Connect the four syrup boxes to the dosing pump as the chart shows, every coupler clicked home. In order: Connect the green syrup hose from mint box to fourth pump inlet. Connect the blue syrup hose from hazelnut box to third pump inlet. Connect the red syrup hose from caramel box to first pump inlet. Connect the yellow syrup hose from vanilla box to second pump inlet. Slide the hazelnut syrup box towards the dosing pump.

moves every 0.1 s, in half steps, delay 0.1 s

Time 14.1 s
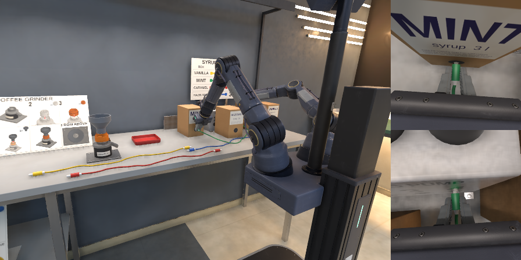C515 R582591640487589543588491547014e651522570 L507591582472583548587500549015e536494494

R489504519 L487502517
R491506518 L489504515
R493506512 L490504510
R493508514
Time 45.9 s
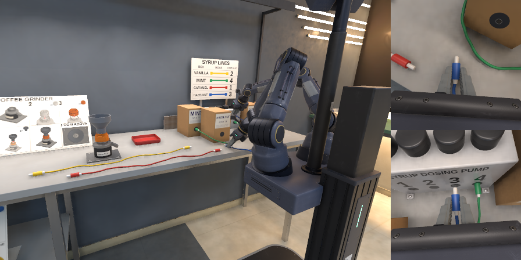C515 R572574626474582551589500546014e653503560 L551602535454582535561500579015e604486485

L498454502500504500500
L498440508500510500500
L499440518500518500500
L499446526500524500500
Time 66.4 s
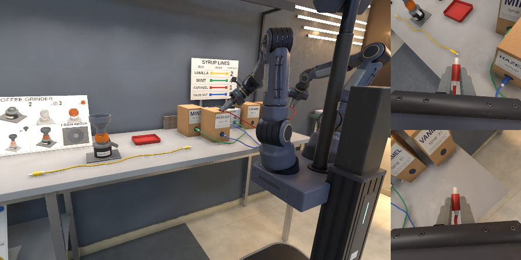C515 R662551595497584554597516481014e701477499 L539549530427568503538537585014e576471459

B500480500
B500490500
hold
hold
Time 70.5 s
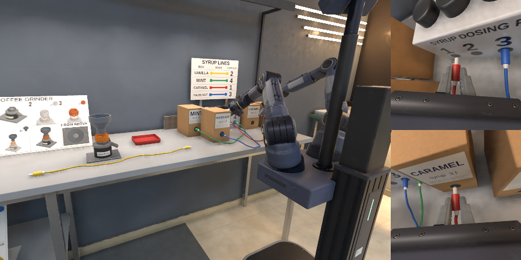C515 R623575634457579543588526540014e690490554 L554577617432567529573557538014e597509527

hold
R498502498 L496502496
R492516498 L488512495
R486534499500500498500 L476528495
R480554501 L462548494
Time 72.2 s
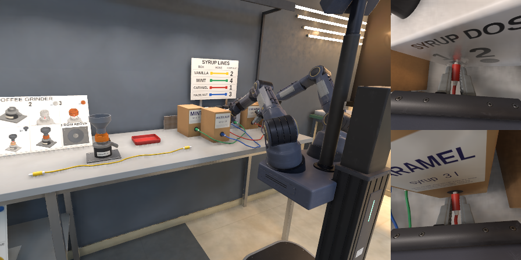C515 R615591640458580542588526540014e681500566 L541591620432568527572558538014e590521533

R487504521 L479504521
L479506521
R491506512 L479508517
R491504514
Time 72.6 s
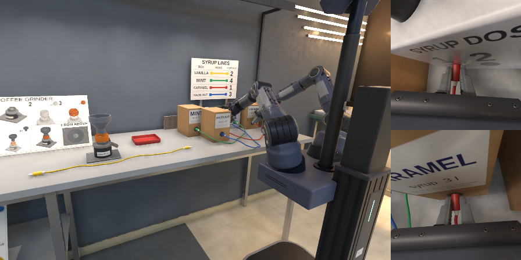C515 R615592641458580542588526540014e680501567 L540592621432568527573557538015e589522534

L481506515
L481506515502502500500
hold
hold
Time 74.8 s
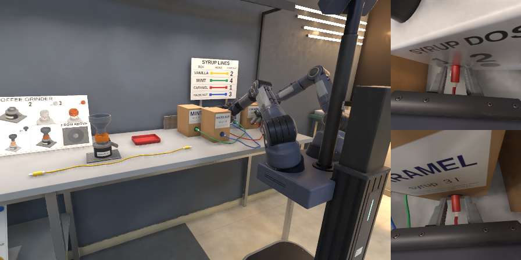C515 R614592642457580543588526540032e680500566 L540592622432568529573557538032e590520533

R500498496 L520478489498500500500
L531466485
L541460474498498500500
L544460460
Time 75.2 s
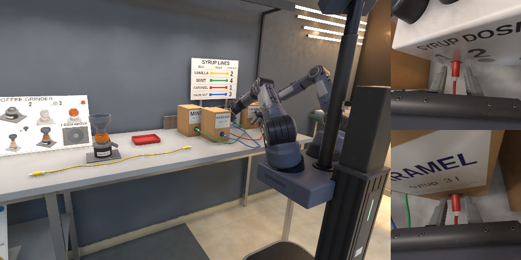C515 R614592642457580543588526540032e680500566 L544587620432568528573557537032e592516531

L545466442500500500503
L545474426
R502494496 L542482414500500500505
R506486492 L544486408
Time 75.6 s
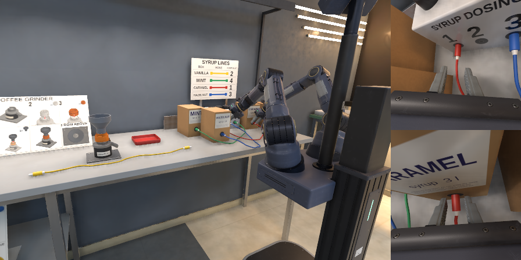C515 R615592641457580543588526540032e680500566 L553581611432568528573557538032e599504522

R511474485 L544488404500500500506
R517460479498500500500 L542488404
R521454471498502498500 L542488404
R518456463498508498500 L542486404500500500500
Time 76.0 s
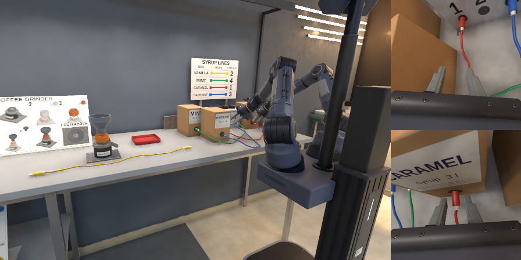C515 R617587639457580543588526540032e683496563 L564578588432568529573557537038e607491508

R510466454498516496503 L538486406502500500500
R506478446498524494500 L532488408502498500500
R499486440498530494500 L514492411504492500503
R497490436498534492500 L486492417506484498500
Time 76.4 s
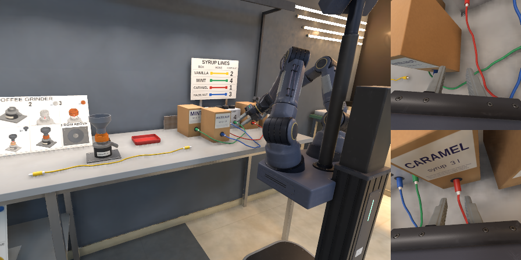C515 R620579630464582546593524529032e680487552 L572575568432567530573557538038e612483493

R497492436500534492500e433466433 L455494426508478496500
R497492436500534492500 L431496431512472495500
R497492434498536494500 L419498436514468495500
R497492432498536494500 L413498434514468495500
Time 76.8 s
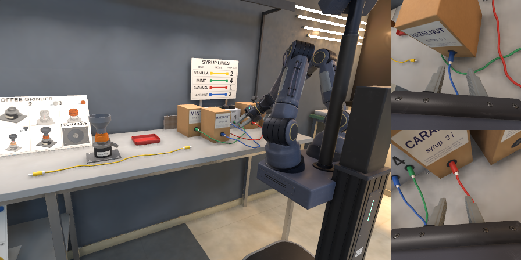C515 R620578616481583552598519505035e667479537 L564574552430567524567552552041e610478484

R497494432500536492503 L413498434514468495500
R497492434500536492500 L415498436514468495500
R497492434498534494504 L417498438512468495500
R497494432498534492500 L415498436512466495500
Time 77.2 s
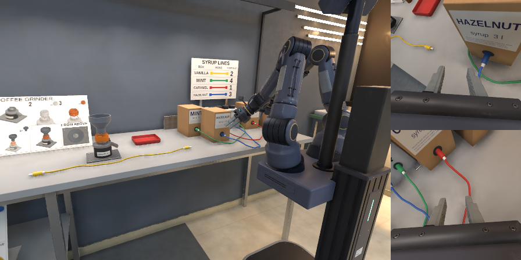C515 R619576602500584554596515478035e655476522 L545574538428568513554543572041e603475480

R499494432500534492505 L415498436514468495500
R497494432500534494500 L415498436514468495500
R497494434498534494500 L417498436514466495500
R497494438498532494500 L417498438514468495500
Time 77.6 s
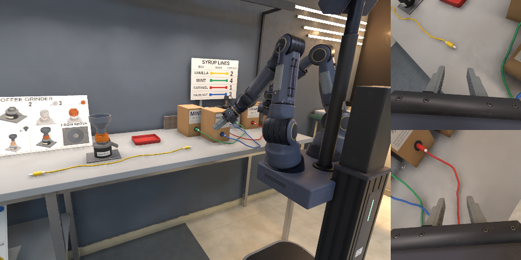C515 R619575589515584552590510457040e649476512 L529574526429570504538534586041e595474478

R500496450498524494500 L417496436514468495500
R500496466498516496500 L417496436514468495500
R501498480498510498500 L421498439514468495500
L429498445512472497500
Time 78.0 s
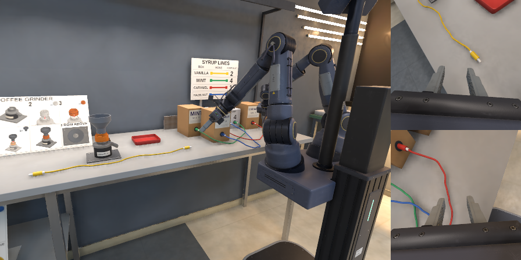C515 R618574577530584546578506438040e645477506 L508574510433574492514522597041e585473477

L444498454510478498500
R502498500 L465498472506486498500
L481496483504492500500
hold
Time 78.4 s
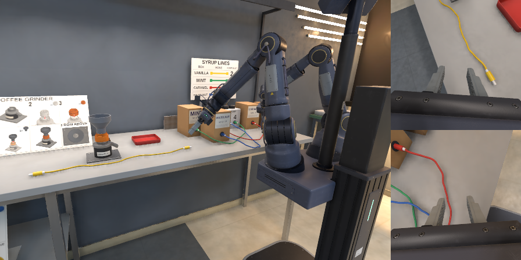C515 R618574576531584544577505437040e645477506 L495574501436576487498515599041e577473476

hold
L502498500
hold
hold
L504498500
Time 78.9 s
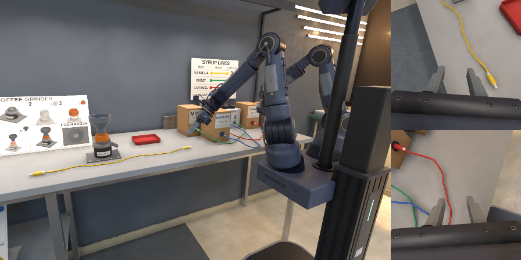C515 R618574576531584544577505437040e645477506 L494573500436576487496514599041e577474476

R504500500 L506498502
hold
R504498500
R504498500
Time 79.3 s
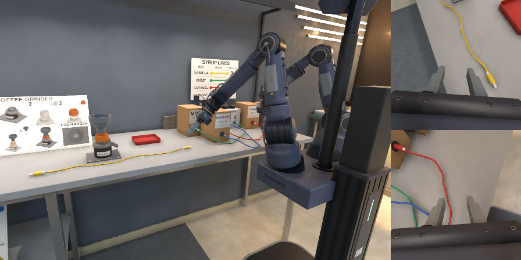C515 R618574576531584544577505437040e645477506 L494573500436576487496514599041e577473476

hold
hold
B500504500
B500511500
B500519500
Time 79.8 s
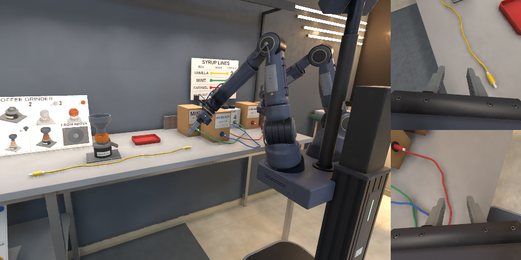C515 R618574576530584544577505437040e644477506 L494573500436576487496514599041e576474475

B500528500
B500536500
B500544500
B500550500
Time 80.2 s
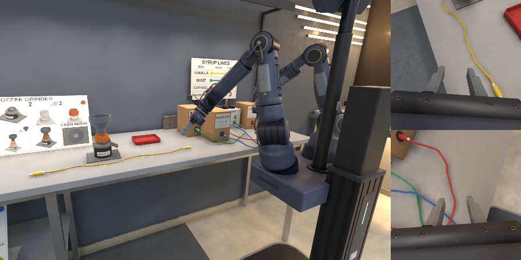C515 R608574571530584544577506437040e634477501 L484573495436576487496514599041e566474470

B500554500
B500560500
B500565500
L498500496 B500567501
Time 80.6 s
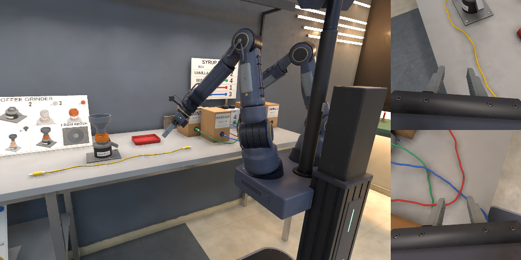C515 R590574562530584544577506437040e613477490 L466573486436576487496514599041e545473459

B501570501
B501570500
B500570500
B500568500
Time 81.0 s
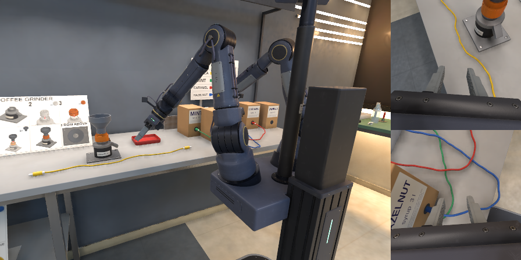C515 R559574546531584545577505437040e586477476 L435573470436576487496514599041e518473446

B500565500
B500561500
B500559500
B500553500
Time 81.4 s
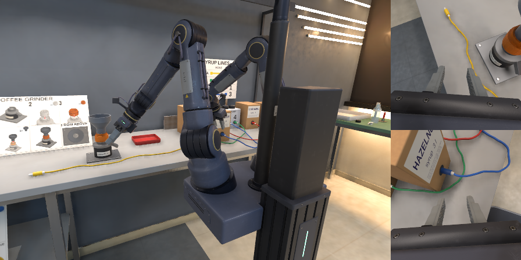C515 R534574533531584544577505437040e560477463 L410573457436576487496514599041e492473432

B500546500
B500538500
B500531500
B500524500
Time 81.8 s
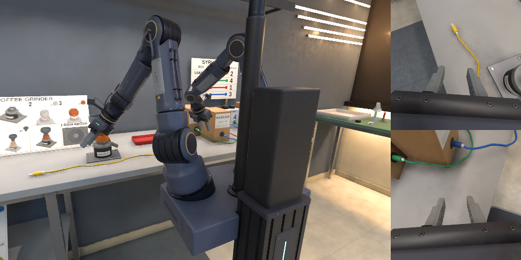C515 R515574524531584545577505437040e542477454 L391574448437576487496514599041e474473423

B500515500
hold
hold
hold
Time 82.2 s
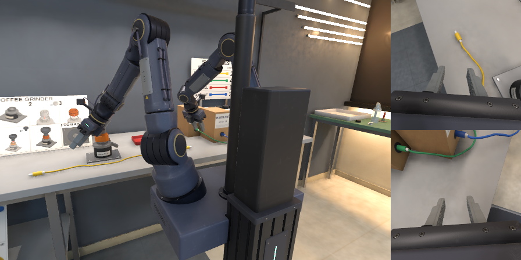C515 R509574520531584545577505437040e536477450 L385574444437576487496514599041e468473420

hold
hold
R498502500500502500500 L492502498502498500500
R492508502500506500500 L480508497504494500500
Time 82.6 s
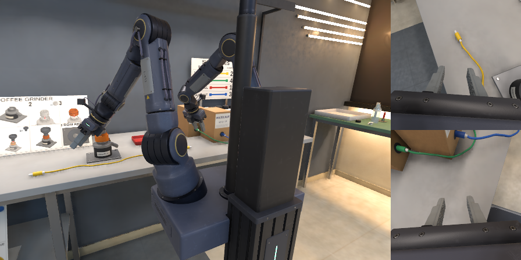C515 R509574521531584544577505437040e536477450 L385573444436576487496514599041e468473420

R482516505500512498500 L458516494504488498500
R474522507500518496500 L440522491506484498500
R468526507500520496500 L427526489510480498500
R464528508500522496500 L421528489510478498500
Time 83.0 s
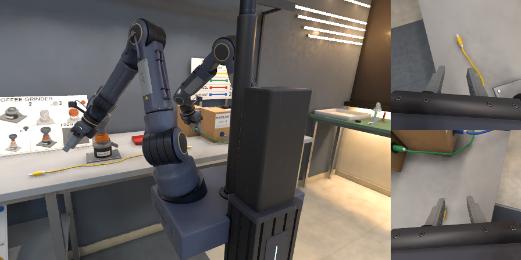C515 R505577522536584541571504430040e528481452 L376577443439577484488511599041e461477427

R464528508500522496500 L419528488510478498500
R464530508498522496500 L421528489510478498500
R466528508498522498500 L425526489510478498500
R472524507500518498500 L436524491510482498500
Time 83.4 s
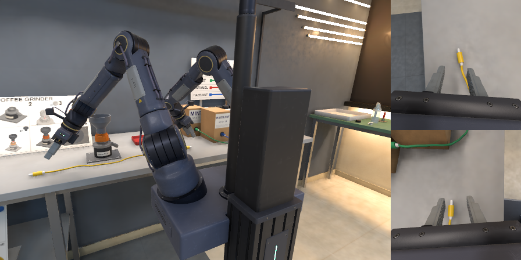C515 R497584524545583534559501419040e515491457 L358584441444580479471504596041e446485434

R480518503500514498500 L454516492508488500500
R488510501500508498500 L472508495504492500500
R496504500500504500500 L488502499502496500500
hold
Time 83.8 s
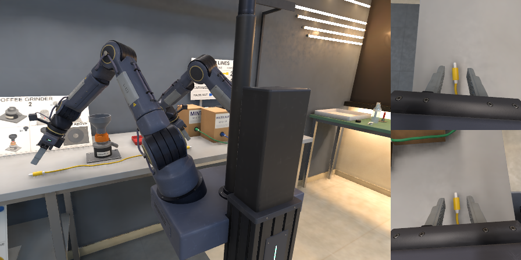C515 R492588525550582528550500413040e508498460 L347588440447582477461500592041e437491435

hold
hold
hold
R504510500 L504508498
R506522500500498500500 L504522500
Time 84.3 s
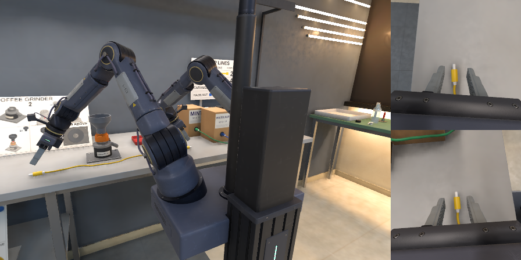C515 R491588525550582528549500413040e508498460 L346589440447582478460500592041e436491435

R506538502 L504536500
R506546502 L504544500
R506544500 L504542498
R504532500500498502500 L504532498
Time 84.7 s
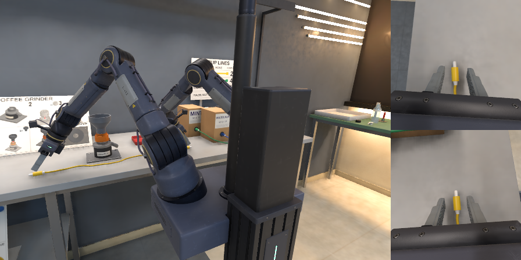C515 R492596525550582528550500413040e505502461 L346596440447582477460500592041e434495440

R504522498 L502520498
R504514498 L502512500
hold
R502500500
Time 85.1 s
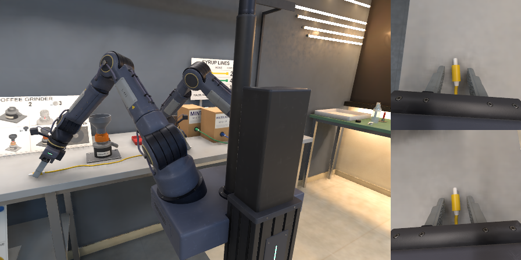C515 R492602525550582529550500414040e503504462 L346602440447582477460500592041e432498442

R502500500500500500460 L504498500500500500460
hold
hold
hold
L502498500
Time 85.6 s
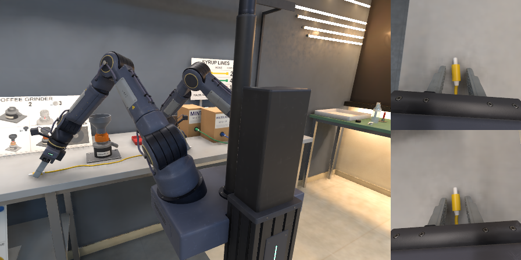C515 R492602525550582529550500414026e503504462 L347602440447582477461500592030e432498443

hold
hold
hold
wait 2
R502488500 L502486498
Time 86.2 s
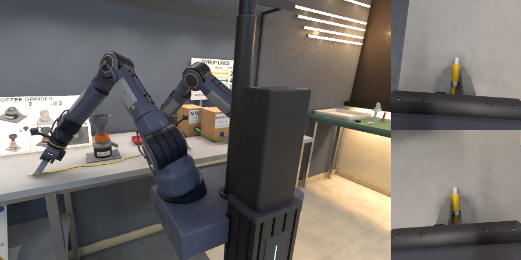C515 R492602525550582529550500414014e503504462 L347602440448582477460500592014e432498443

R504474500 L504470500
R506454500 L510448502
R512442501500498500500 L522434503500504500500
R524438507500494500500 L544434508500510500500
